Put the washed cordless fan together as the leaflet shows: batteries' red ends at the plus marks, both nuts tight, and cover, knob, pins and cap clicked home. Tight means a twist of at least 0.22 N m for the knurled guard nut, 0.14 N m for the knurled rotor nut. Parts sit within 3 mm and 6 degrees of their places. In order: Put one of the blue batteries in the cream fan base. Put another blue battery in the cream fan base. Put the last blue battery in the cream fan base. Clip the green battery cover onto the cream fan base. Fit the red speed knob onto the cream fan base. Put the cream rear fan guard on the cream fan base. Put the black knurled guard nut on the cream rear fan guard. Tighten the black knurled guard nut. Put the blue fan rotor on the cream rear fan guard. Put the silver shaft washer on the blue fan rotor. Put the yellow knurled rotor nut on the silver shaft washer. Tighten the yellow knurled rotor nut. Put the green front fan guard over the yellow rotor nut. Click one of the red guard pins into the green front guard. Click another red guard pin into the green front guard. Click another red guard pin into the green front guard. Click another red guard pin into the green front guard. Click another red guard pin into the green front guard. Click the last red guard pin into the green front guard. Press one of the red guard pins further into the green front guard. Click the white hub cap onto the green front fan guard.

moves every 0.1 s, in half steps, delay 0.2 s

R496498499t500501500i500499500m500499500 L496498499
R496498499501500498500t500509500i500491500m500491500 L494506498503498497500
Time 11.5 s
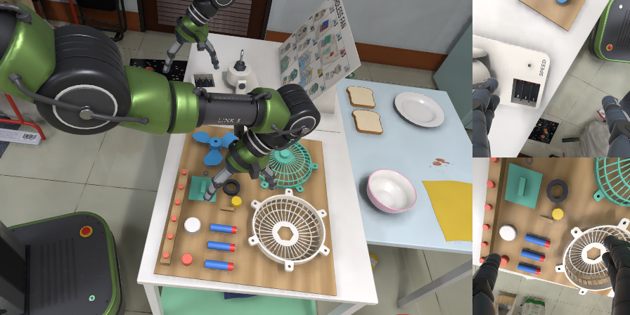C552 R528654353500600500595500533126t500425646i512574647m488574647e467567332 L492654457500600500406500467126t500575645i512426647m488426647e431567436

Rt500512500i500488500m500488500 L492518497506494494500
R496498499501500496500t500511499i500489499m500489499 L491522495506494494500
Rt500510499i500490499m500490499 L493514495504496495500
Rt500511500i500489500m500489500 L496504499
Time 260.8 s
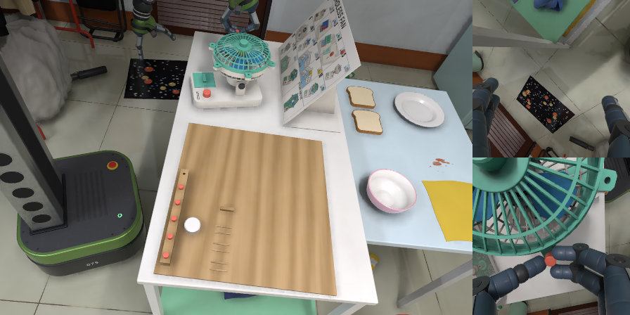C552 R525650499493600498401494514006t500485629i512510630m488507629e454573440 L450703546532592522424539448126t500575645i512426647m488426647e385596504

Rt500487500i500515500m500517500
Rt500490500i500513501m500515501
Rm500510501
hold
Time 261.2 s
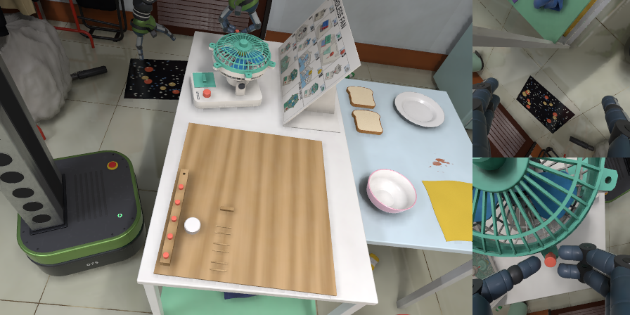C552 R525650499493600498401494514029t500475629i512521630m488520630e454573440 L450703546532592522424538448126t500575645i512426647m488426647e385596504

hold
hold
R499496497
R499494497
R499486497
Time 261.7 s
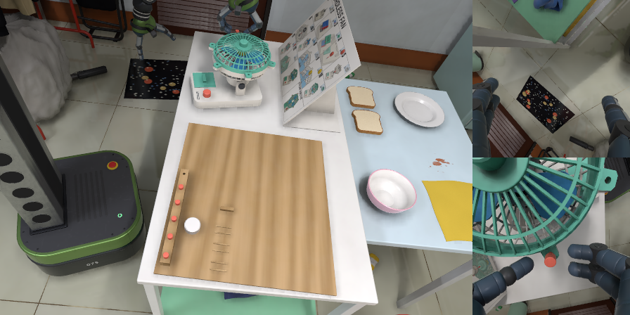C552 R525650499493600498401494514038t500472629i512527631m488526630e454573440 L450703546532592522424538448126t500575645i512426647m488426647e385596504

R499474497
R503468497
R511472498503500497500
R522482499504500495500
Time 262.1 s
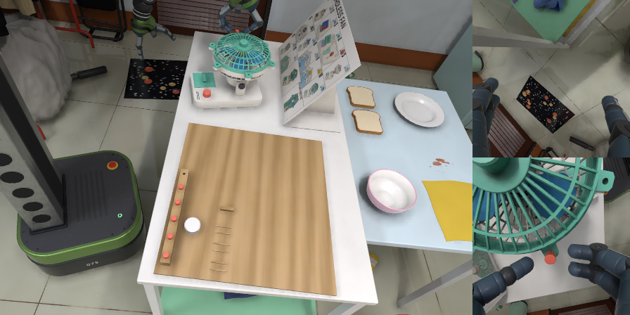C552 R525647499493600498401494514038t500472629i512527631m488526630e454574440 L450703546532592522424538448126t500575645i512426647m488426647e385596504

R533492503505500491500
R533498503503500491500
R527502501503500492500
R517506500502502494500
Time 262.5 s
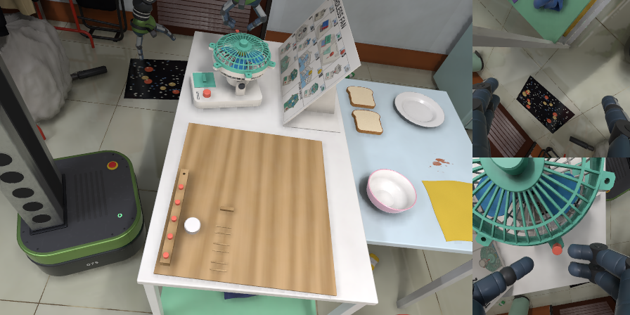C552 R529645499497600500401497514038t500472629i512527631m488526630e455572440 L450703546532592522424539448126t500575645i512426647m488426647e385596504

R507510498
R499516497
R495518496
R494518498
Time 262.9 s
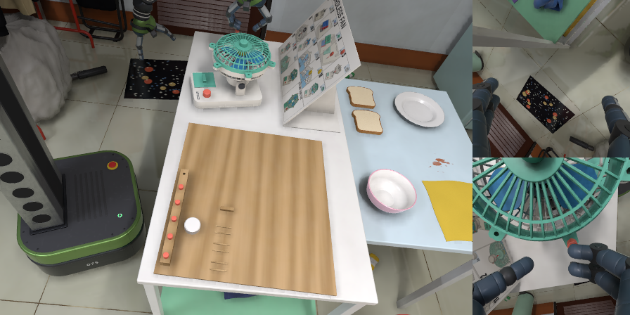C552 R532646500500600500401500515038t500472629i512527631m488526630e456571441 L450703546532592522424538448126t500575645i512426647m488426647e385596504

R493520495
R495522496i500503503
R495522496i500505504
Ri500507506
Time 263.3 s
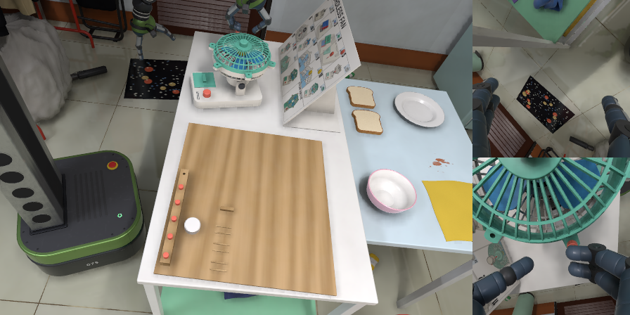C552 R532648500500600501401499515036t500472629i512523627m488526630e457570441 L449703546532592522424539448126t500575645i512426647m488426647e385596504

Ri500508507
Ri500509508
Ri500511509
Ri500512510
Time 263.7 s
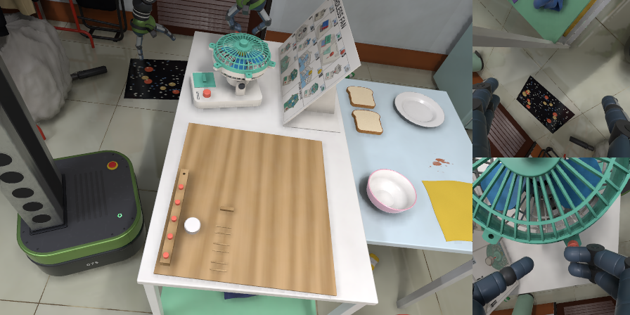C552 R532649500499600501401499515036t500472629i512522626m488526630e458569442 L450703546532592522424539448126t500575645i512426647m488426647e385596504

Ri500513510
Ri500514510
R488518492i500515509
R484518490i500515509
R484522490i500516509
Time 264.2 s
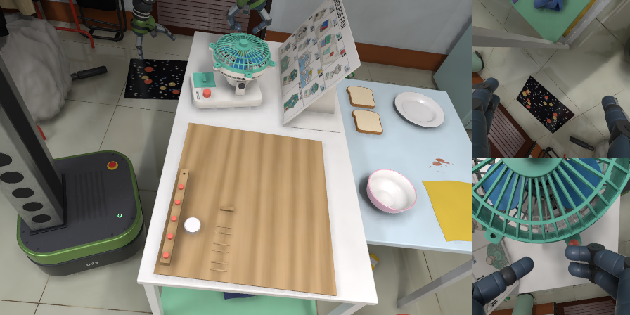C552 R532648500499600501401499515036t500472629i512523628m488526630e458569442 L450703546532592522424539448126t500575645i512426647m488426647e385596504

R488524492i500516509
R491522495
Ri500515507
hold
